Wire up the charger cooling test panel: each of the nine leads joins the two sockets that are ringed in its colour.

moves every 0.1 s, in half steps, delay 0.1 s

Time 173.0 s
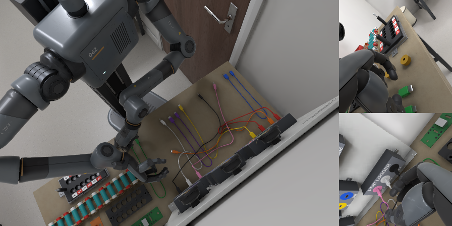C570 R480698265594519530511563424024t517526624i525567624m506567624r487540567e359628262 L437724293507598479573509568015t517475607i526432609m506456575r487460567e501691391

L492530512500502500500
L497528502
L500522500
L502512496
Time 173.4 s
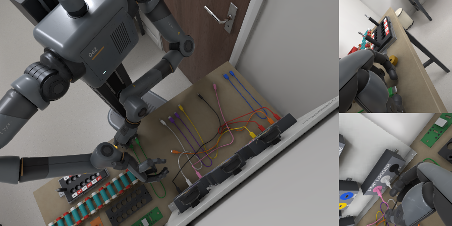C570 R480698265594519530511563424024t517526624i525567624m506567624r487540567e359628262 L435730295506598480574509567015t517475607i526432609m506456575r487460567e499693394

L507506492
L510506484
L514506479t500501501
L512506480
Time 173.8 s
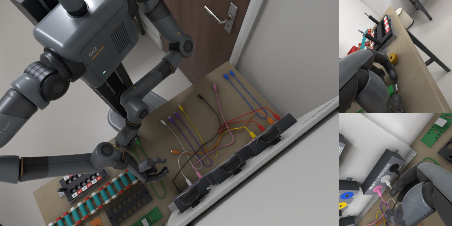C570 R480698265594519530511563423024t517526624i525567624m506567624r487540567e359628262 L436731293506598480574509567014t518475606i526432609m506456575r487460567e499692393

L509506485
L507506492t499502502
hold
hold
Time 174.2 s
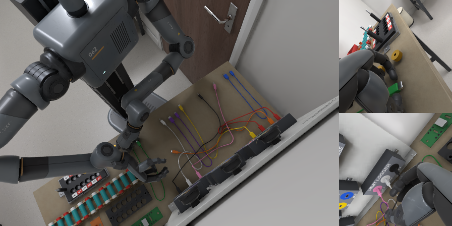C570 R480698265594519530511563423024t517526624i525567624m506567624r487540567e359628262 L437731291506598480574509567014t518475607i526432609m506456575r487460567e499691391

Lt499496501i500505500
L505506496
hold
L505506496i500505500
Lt500499501
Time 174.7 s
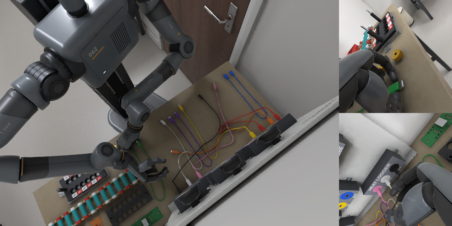C570 R480698265594519530511563423024t517526624i525567624m506567624r487540567e359628262 L438731291507598480574509567008t517471607i525437609m506456575r487460567e500691391

Lt500499501i500505500
Lt500498501i500505500
L502504499t500501500i500501499
L502502499t500496499i500504498m500500498r500500498
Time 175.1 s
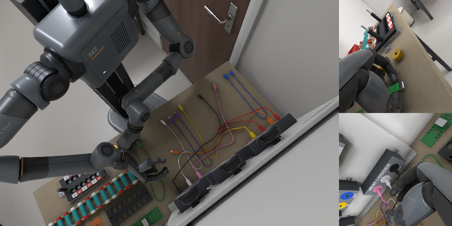C570 R480698265594519530511563423024t517526624i525567624m506567624r487540567e359628262 L438731290506598479574509567005t518470607i525441609m506456575r487460567e500691391

L502496499t501492497i500507495m500500497r500500497
L502482499t501491497i499508495m500500497
L502466499i499508496m500500497r500500497
L508454501507494505500t501495499i500506498m500500497r500500497
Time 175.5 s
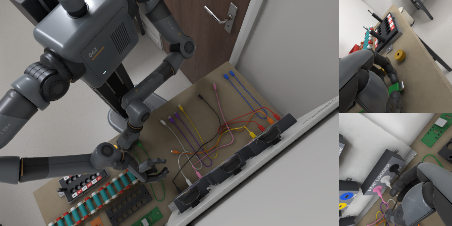C570 R480698265594519530511563424024t517526624i525567624m506567624r487540567e359628262 L438728290506598480574509567004t517469607i525442608m506456571r487460564e500691391

L520452502517488512500t501496499i500505498m500500497r500500497
L538460503531476524500m500500497r500500497
L557470504544466534500m500500497
R500500500 L567480508554460542500m500500497r500499497
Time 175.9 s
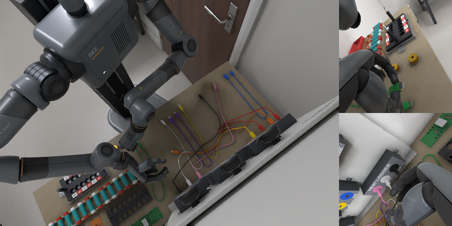C570 R480698265594519530511563424024t517526624i525567624m506567624r487540567e359628262 L444719291495600497563506577004t517469607i525442609m506456568r487460560e503688389

R498500504497502500500 L573484508558456544500m500500497
R492498516495510497500 L573486508558456544500
R485498532491522489500 L574486510559456545500t501494498i500506497m500499498r500499499
R474498554485536481500 L574488513559456545500t501495498i500505497
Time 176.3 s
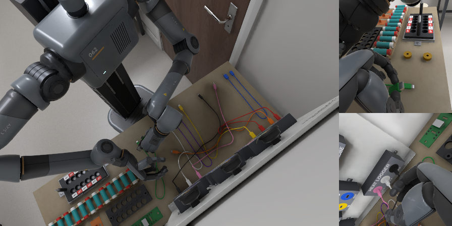C570 R479697267595518524508561421024t517526624i525567624m506567624r487540567e359629262 L458715294459586530537485592004t517469607i525442609m506456564r487459558e504687389

R468496569481546476500 L571490513558454544500t501496499i500505498r500499499
R464496574480552475500 L568490512555454541500
R466496573482552474500 L563490509551450536500
R475496558485540478500 L548486500542444521500
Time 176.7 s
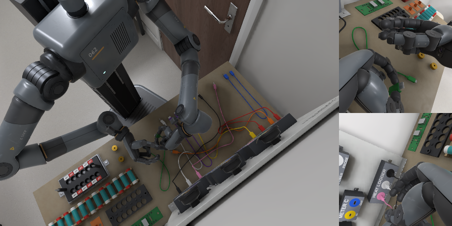C570 R472696279599502489489550414024t517526624i525567624m506567624r487540567e357654265 L472712297423551539515455588004t517469607i525442609m506455563r486457557e506686390

R485496542489526486500 L534484491537436504500
R492498522494514492500 L520480484532432495500t501495498i499506497e499514537
L512478480530430489500t501493497i499507496e496514531
L508478478529428485500e496510521
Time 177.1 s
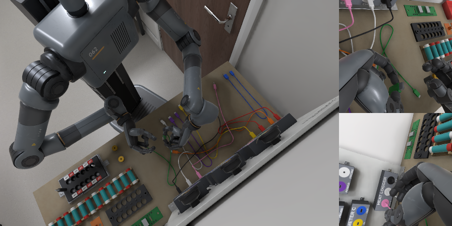C570 R469695286596492472478546414024t517526624i525567624m506567624r487540567e359676275 L479707294409541509477433571004t517469607i525442609m506455563r486457556e507688396

R500502500 L508478478527430486500t502491497i499508495
L508476478527430486500t502490496i499510494
L507476477528428488500
L506476475528428488500
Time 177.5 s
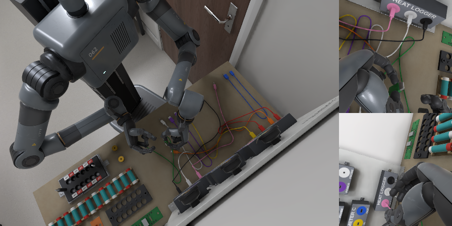C570 R469695286596492472479546414024t517526624i525567624m506567624r487540567e360676276 L481703288419552472441426534004t517469607i525442609m506455563r486457556e506689398

L505476473529428485500e501476443
L503476475529430485500e512458434
L504478476526436487500e519446434
L504484482519452492500e519446447
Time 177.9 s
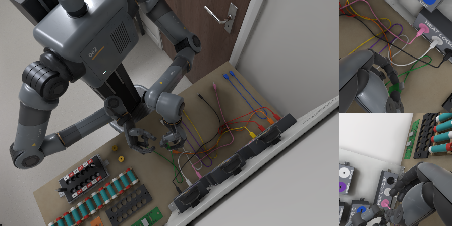C570 R469695286596492472479546414024t517526624i525567624m506567624r487540567e360676276 L483698282447567449429431483004t517469607i525442609m506455563r486457556e506684387

L504490489512468496500e515458465
L502496496506486498500t502492497i499509495e509476483
L500498500502496499500t502495498i500506497
Lt502496498i500505497
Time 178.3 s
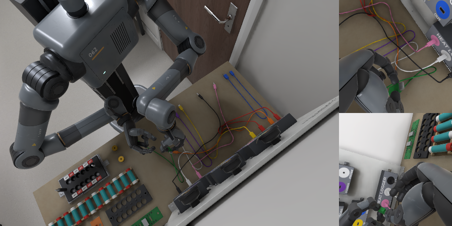C570 R469696286596492472479546414024t517526624i525567624m506567624r487540567e359676276 L484697280460573445433436464004t517469607i525442609m506455563r486457556e509675379

L500500500
hold
hold
hold
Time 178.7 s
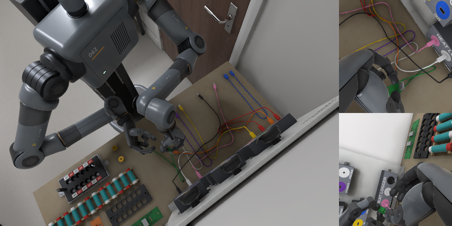C570 R469696286596492472479546414024t517526624i525567624m506567624r487540567e359676276 L484697280460573445433436464004t518469607i525442609m506455563r486457556e509675379

hold
hold
hold
hold
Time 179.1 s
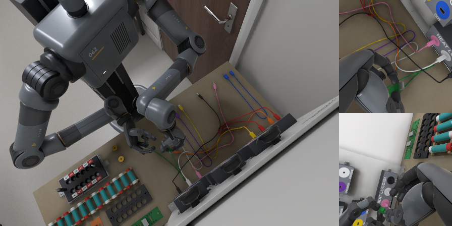C570 R469695286596492472479546414024t517526624i525567624m506567624r487540567e359676276 L484697280460573445433436464004t518469607i525442609m506455563r486457556e509675379

hold
hold
hold
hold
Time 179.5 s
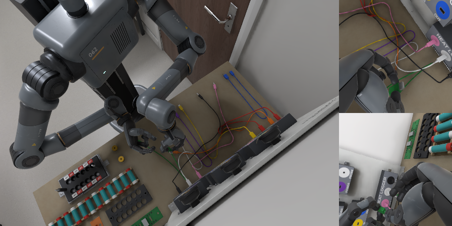C570 R469695286596492472479546414024t517526624i525567624m506567624r487540567e359676276 L484697280460573445433436464004t518469607i525442609m506455563r486457556e509675379

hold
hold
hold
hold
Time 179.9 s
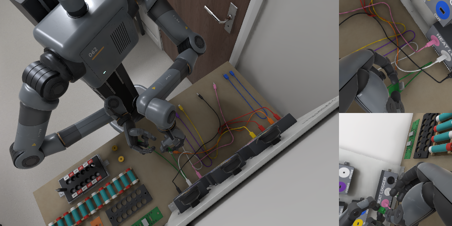C570 R469695286596492472479546414024t517526624i525567624m506567624r487540567e359676276 L484697280460573445433436464004t518469607i525442609m506455563r486457556e509675379

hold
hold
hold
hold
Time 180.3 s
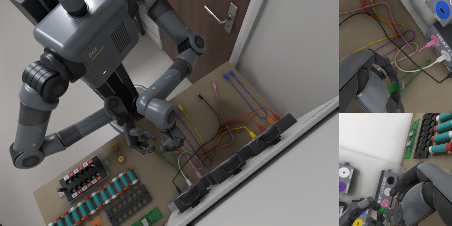C570 R469695286596492472479546414024t517526624i525567624m506567624r487540567e359676276 L484697280460573445433436464004t518469607i525442609m506455563r486457556e509675379

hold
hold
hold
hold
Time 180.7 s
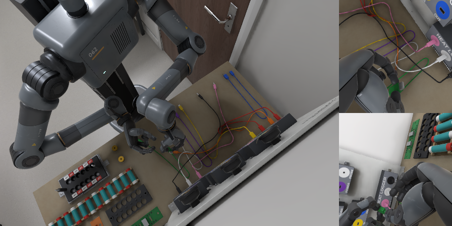C570 R469695286596492472479546414024t517526624i525567624m506567624r487540567e359676276 L484697280460573445433436464004t518469607i525442609m506455563r486457556e509675379

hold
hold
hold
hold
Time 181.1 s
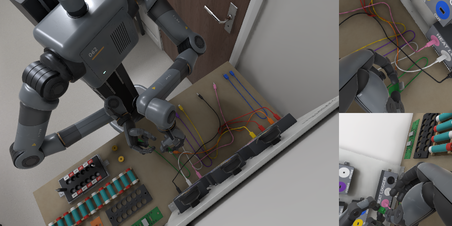C570 R469695286596492472479546414024t517526624i525567624m506567624r487540567e359676276 L484697280460573445433436464004t518469607i525442609m506455563r486457556e509675379

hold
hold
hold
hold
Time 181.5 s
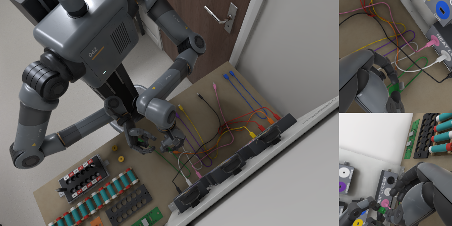C570 R469695286596492472479546414024t517526624i525567624m506567624r487540567e359676276 L484697280460573445433436464004t518469607i525442609m506455563r486457556e509675379

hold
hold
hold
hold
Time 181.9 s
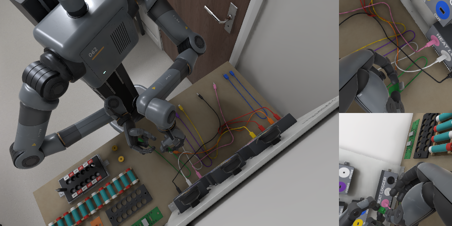C570 R469695286596492472479546414024t517526624i525567624m506567624r487540567e359676276 L484697280460573445433436464004t518469607i525442609m506455563r486457556e509675379

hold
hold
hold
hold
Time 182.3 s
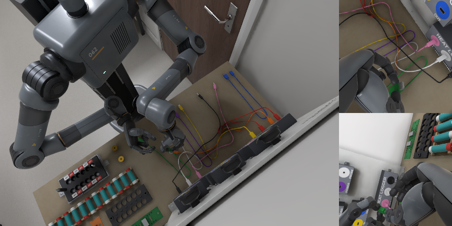C570 R469696286596492472479546414024t517526624i525567624m506567624r487540567e359676276 L484697280460573445433436464004t518469607i525442609m506455563r486457556e509675379

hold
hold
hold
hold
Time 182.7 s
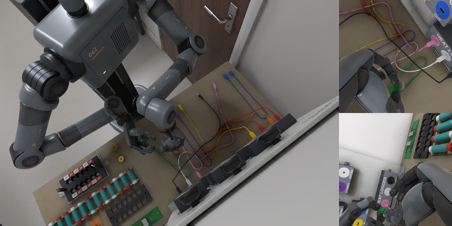C570 R469695286596492472479546414024t517526624i525567624m506567624r487540567e359676276 L484697280460573445433436464004t518469607i525442609m506455563r486457556e509675379

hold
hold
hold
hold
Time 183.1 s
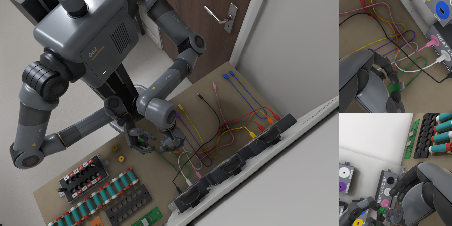C570 R469695286596492472479546414024t517526624i525567624m506567624r487540567e359676276 L484697280460573445433436464004t518469607i525442609m506455563r486457556e509675379

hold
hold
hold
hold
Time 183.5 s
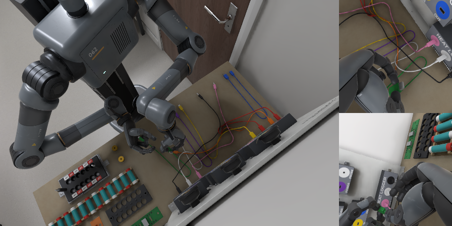C570 R469695286596492472479546414024t517526624i525567624m506567624r487540567e359676276 L484697280460573445433436464004t518469607i525442609m506455563r486457556e509675379

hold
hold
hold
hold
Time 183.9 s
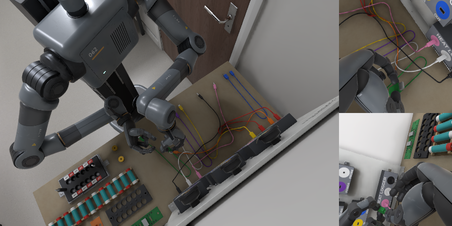C570 R469696286596492472479546414024t517526624i525567624m506567624r487540567e359676276 L484697280460573445433436464004t518469607i525442609m506455563r486457556e509675379

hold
R509500495
R523500490
R538502483503498500500
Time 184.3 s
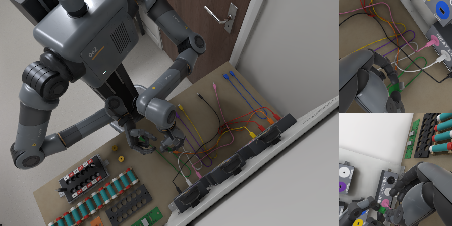C570 R470696285596492472479546414024t517526624i525567624m506567624r487540567e360676275 L484697280460573445433436464004t518469607i525442609m506455563r486457556e509675379

R548504477 L500500500
R546504481501498502500
R540504489
R525502493
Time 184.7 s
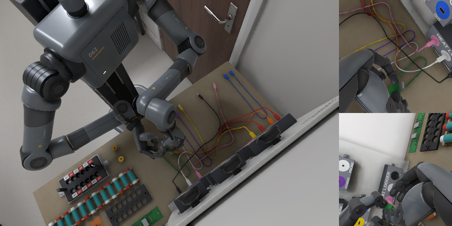C570 R480696282596493473480547414024t517526624i525567624m506567624r487540567e366679274 L484697279460573445433436464004t518469607i525442609m506455563r486457556e509675379

R515502496
hold
Lt501494498i500506496
R501498502t500499500 Lt501493498i500507496
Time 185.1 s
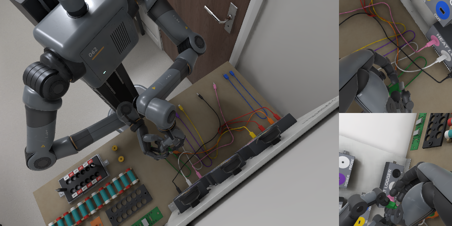C570 R483697281596493473480547414023t517527623i525567624m506567624r487540567e369681274 L484697280460573445433436464004t518469607i525442609m506455563r486457556e509675379

hold
Rt500501500i500498500m500498500
Rt500503500i500496500m500496500
Ri500496500m500496500
